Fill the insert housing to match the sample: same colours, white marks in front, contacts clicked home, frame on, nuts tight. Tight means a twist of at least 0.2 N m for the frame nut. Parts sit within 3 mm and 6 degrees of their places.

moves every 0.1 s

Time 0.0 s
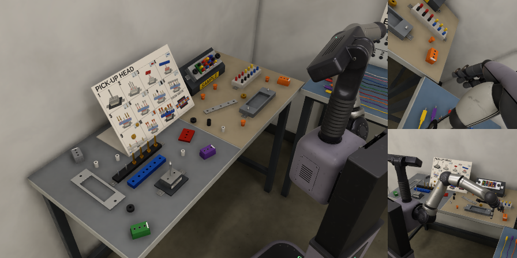C541 R656692584500600500439500579080t513490603i518589604m503590605r489590602e623636514

R499499499
R499497499
R499491499e501492500
R499482499e501483500
R499473499e501475500
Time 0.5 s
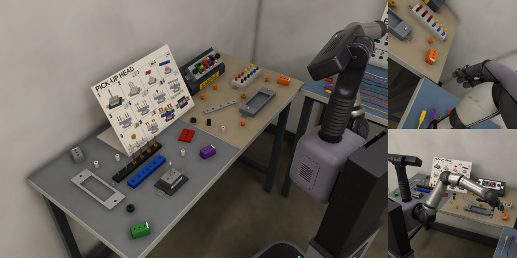C541 R656690584500600500439500579080t513490603i518589604m503590605r489590602e623634514

R499466499e501472499
R500467499e501472500
R500469499e501472500
R500471499e500472501
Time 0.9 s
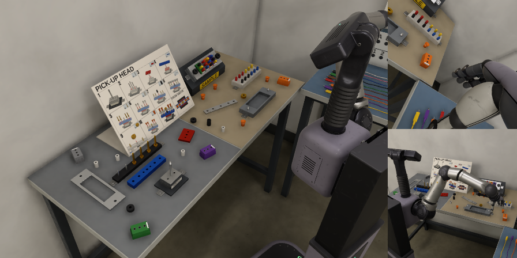C541 R656681583500600500439500579080t513490603i518589604m503590605r489590602e623625514

R499470499e500472501
R499472499e500472501
R499472499e501472501
R499476500e501472501
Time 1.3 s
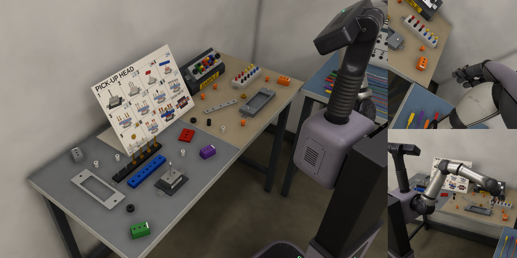C541 R656671583500600500439500579080t513490603i518589604m503590605r489590602e623616514

R499482500e501478502
hold
R499496499
hold
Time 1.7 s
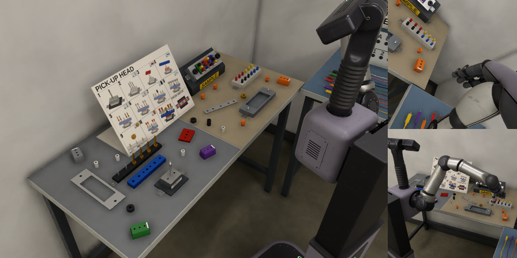C541 R656667584500600500439500579080t513490603i518589604m503590605r489590602e623610514

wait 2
R499499500
R498502504501500499500
R495508511502500498500
R491516521503500497500e502505509
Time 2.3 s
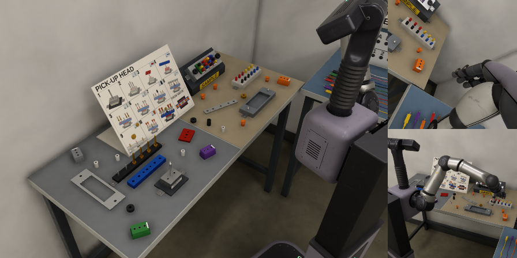C541 R656667584500600500439500579080t513490603i518589604m503590605r489590602e623611515

R485525532504501497500e504508512
R479532542506501496500e506511516
R473539550508503496500e506514519
R466544555510504497500e506517521
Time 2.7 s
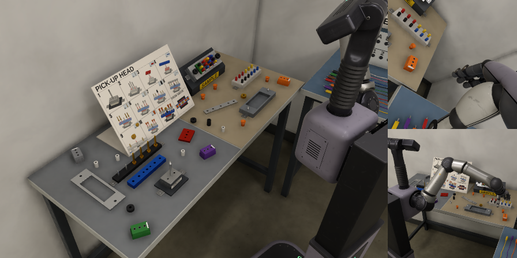C541 R651675595504600505439499579080t513490603i518589604m503590605r489590602e624614519

R459548558512507498500e507520523
R453549559513509499500e507523524
R449548556513513501500e508524524
R447546552513516503500e510526524
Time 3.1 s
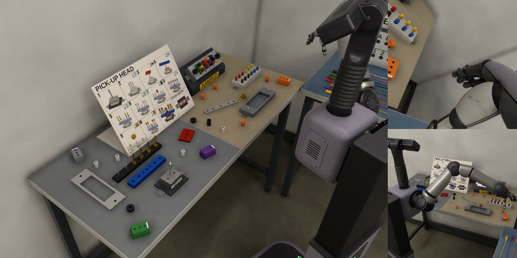C541 R639691614507598516445490583080t513490603i518589604m503590605r489590602e626621527

R448542545512521505500e511527523
R451537538510524506500e512528522
R457531529507528508500e513528520
R463526520503530509500e515528518
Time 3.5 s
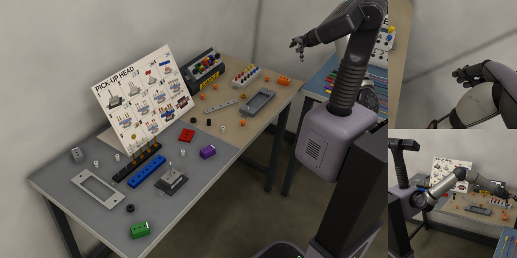C541 R621706630507596526469477592080t513490603i518589604m503590605r489590602e628630534

R471521513500532509500e516528516
R479516505497533509500e516526514
R487514497493532509500e514524512
R492511491491531508500e512522510
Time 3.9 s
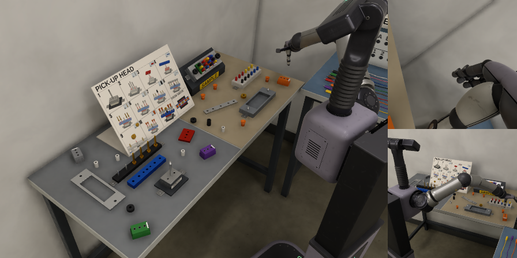C541 R613712633506597523501477597080t513490603i518589604m503590605r489590602e633638539

R496508487489528507500e511520508
R499506484488525506500e511517506
R501504484488521505500e509514504
R502502485490517505500e508511504
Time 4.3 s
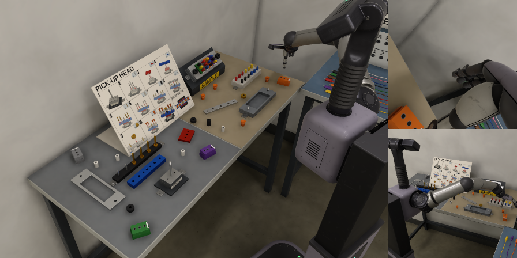C541 R612715628503600508535491593080t513490603i518589604m503590605r489590602e636644541

R501501487492513504500e507509503
R501500490494509503500
hold
hold
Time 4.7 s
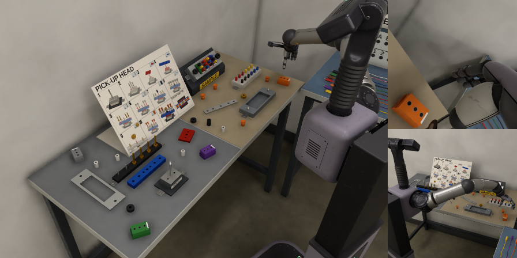C541 R612716625500600501546499589080t513490603i518589604m503590605r489590602e638646542

hold
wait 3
R499498498
R499497498
hold
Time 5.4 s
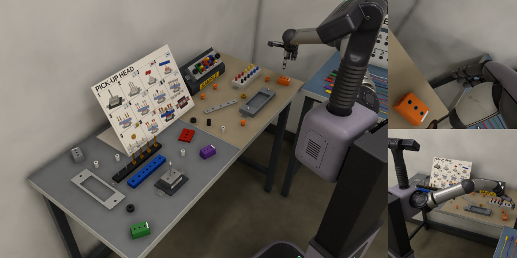C541 R612716625500600500546500589080t513490603i518589604m503590605r489590602e638646542

hold
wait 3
Ri501500500r500487501
Ri502500500m501500500r500463494
Rm502500500r502447471
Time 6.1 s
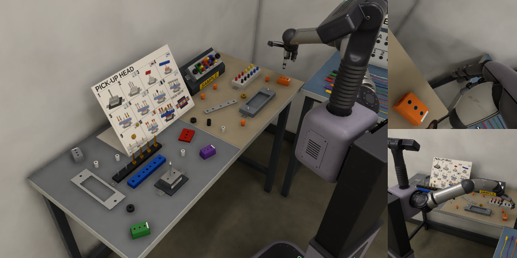C541 R612716625500600500546500589080t513490603i519589604m504590605r489564601e638646542

Rr502459456
Rr502482463
Rr501496482
Rr500499494
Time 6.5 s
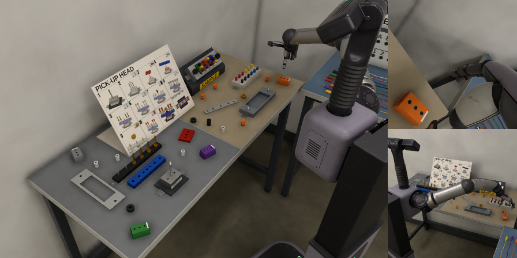C541 R612716625500600500546500589080t513489603i520589604m505590605r492534559e638646542

R500500498t500502501i500496501m500498500r500500496
R500510498t500511501i500486501m500489500
R500524499t500511501i500486501m500488500
R501534499500500499500t500513500i500489500m500488500
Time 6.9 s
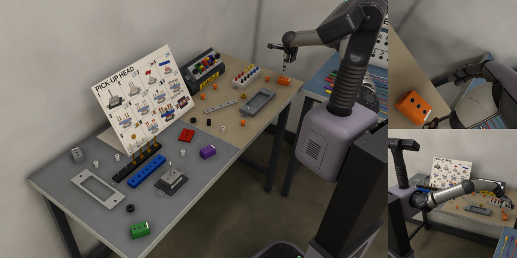C541 R612720624500600500546500589065t513499605i520575606m505579605r491534556e638647542

R500535499t500511500m500488500
R500526499t500506500i500496500m500495500
Rt500506500i500496500m500495500
Rt500504500i500499500m500499500
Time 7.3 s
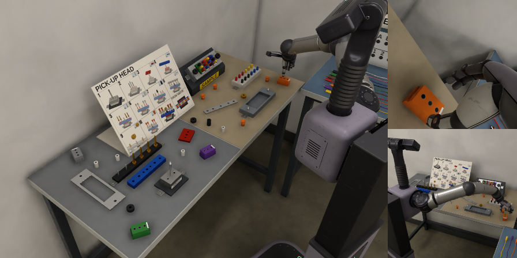C541 R612728625501600500546500589051t513508604i520571606m505572605r491534556e636651544

R500501499t500515499i500495500m500493499r500500498
Rt500503500i500498500m500498500r500499500
Rt500498500
R500503499r500500501
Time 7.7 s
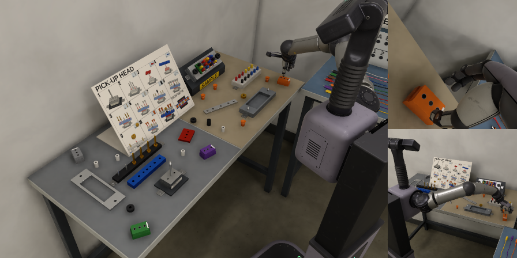C541 R612729625500600500546500589042t513513604i520568606m505568605r491533555e635652544

R501513499501500500500
R501523499
R501527499
R501524499
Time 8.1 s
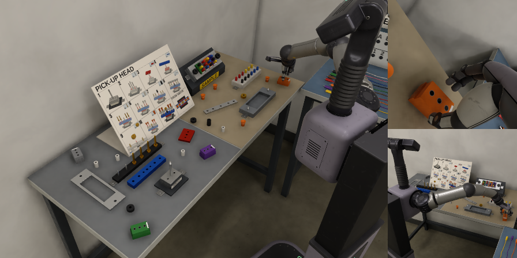C541 R613736625500600500546500589045t513510604i520568606m505568605r491534556e634655545

R500515499
hold
hold
hold
Rt500503500i500498500m500497500
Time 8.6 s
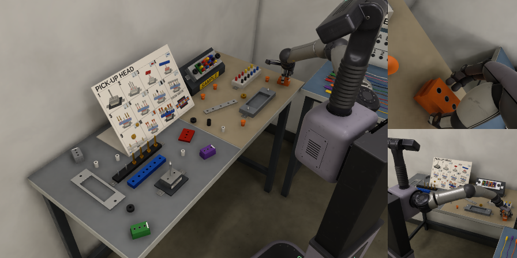C541 R613738625500600500546499589045t513510604i520568606m505568605r491534556e633657545

Rt500506500i500495500m500495500
Rm500495500
Rt500505500i500495500m500495500
Rt500504500i500495500m500495500
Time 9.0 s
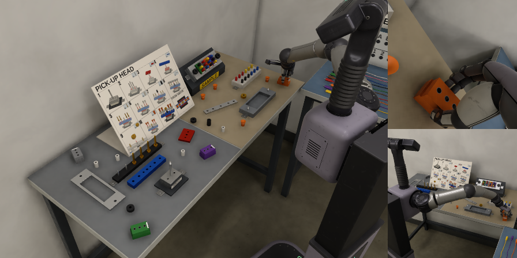C541 R613738625500600500546499589034t513516605i520562606m505562605r491534556e633657545

Rt500504500i500494500m500495500
Rt500504500i500494500m500495500
Rt500501500i500498500m500499500
Rt501510498i500495498m500496498r500500499
Rt501518495i499492497m500493497r500500497
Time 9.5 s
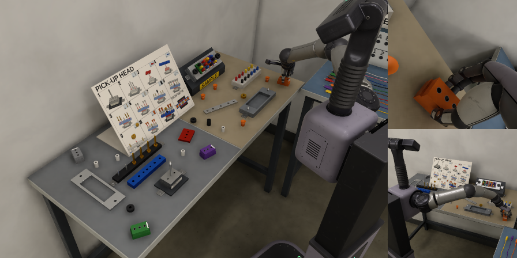C541 R613738625500600500546499589029t513517605i520559606m505559605r491534555e633657545

R500498498t502522493i499490497m500491496
R500486499t502521494
R500470499t502521494i499489498m499490497r500500498
R498455497r500500498
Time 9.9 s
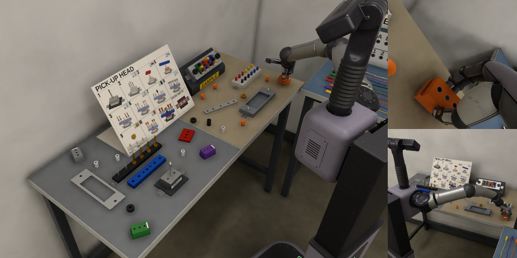C541 R613735625500600501546499589027t513519604i520559605m505559605r491534552e634655545

R495448493r500500498
R484454481501502501500
R472466467501504502500i499489497r500500498
R461480455501505503500
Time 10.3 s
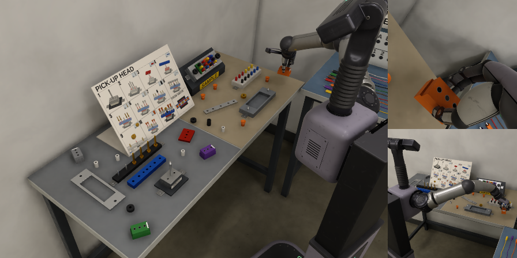C541 R609721620499600501548499588026t513519604i520558606m505558605r491534550e637645542

R455490449502506503500
R452496446502506504500r500501498
R451498445502507504500
R451499444502507504500
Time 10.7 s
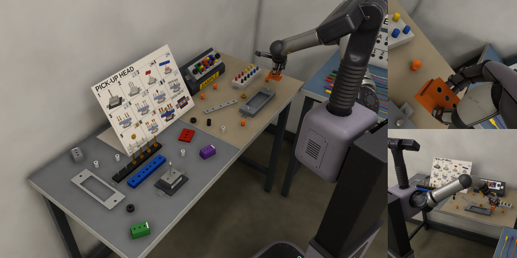C541 R594719604495600504553499584026t513519604i520558606m505558605r491535548e634638539

R452499445502506503500
R458504451501505502500r500501499
R467511461501504502500
R478519474
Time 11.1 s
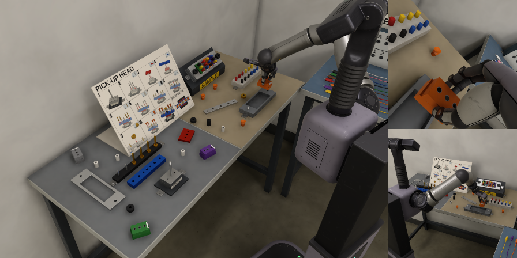C541 R582720590493600506558499581026t513519604i520558606m505558605r491535547e625634537

R488525486
R495521494
hold
hold
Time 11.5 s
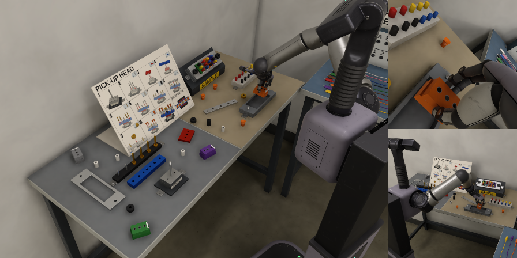C541 R578727585492599506560500580026t513519604i520558606m505558605r491536547e621637538

hold
hold
R500500498502501500500
R499502497503501500500
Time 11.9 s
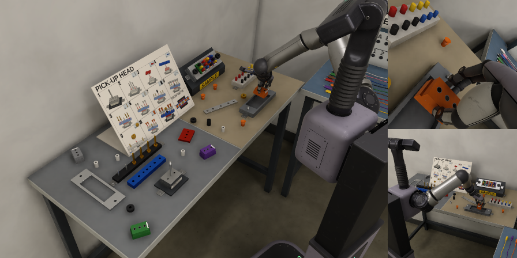C541 R578728585492599507560499580026t513519604i520558606m505558605r491536547e621637538

R499506497
R499510498
R500513498
R501513498
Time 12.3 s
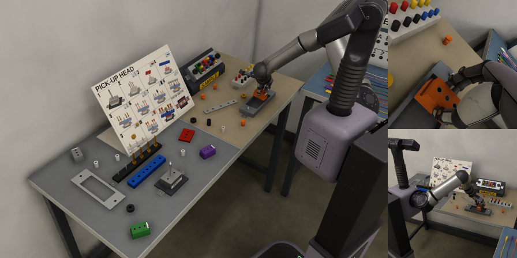C541 R578731585492599509560498580026t513519604i520558606m505558605r491536547e619639538

R501510498
R502505497
hold
R501501498499500498500
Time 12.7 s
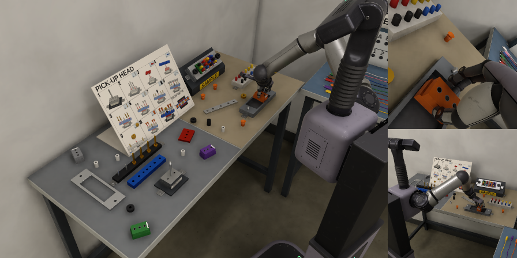C541 R578733584492599509560498580026t513519604i520558605m505558605r491536547e619640539

R499502500497500496500
R498504501496500494500
R497508500495500494500
R497510500496500495500
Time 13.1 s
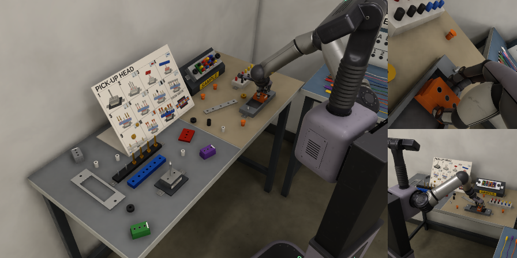C541 R578735585498600504560498580026t513519604i520558605m505558605r491536547e616642539

R498508499
R499505499499500498500
R499501499
hold
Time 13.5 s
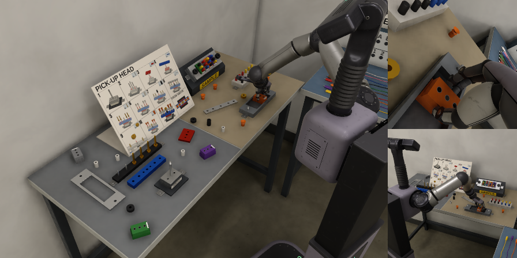C541 R578737585500600503560498580026t513519604i520558605m505558605r491536547e614644539

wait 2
Rt501511498i499494499m500495499
R500499499t501500500i500499500m500499500
Rt500498500i500502500m500501500
Rt500497500i500503500m500503500
Rt500497500i500504500m500504500
Rt500494500i500507500m500507500r500499502
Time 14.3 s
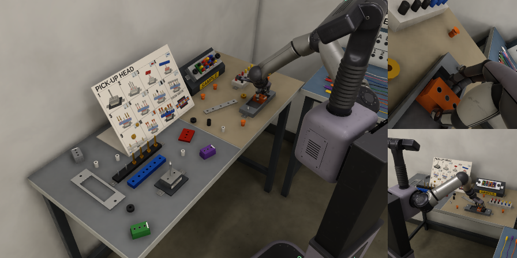C541 R578737585500600503560498580033t513516604i520561606m505561606r491536547e614644539

Rt500496500m500505500r500499504
Rr500498505
Ri500501500r500499505
R499491498r500499505
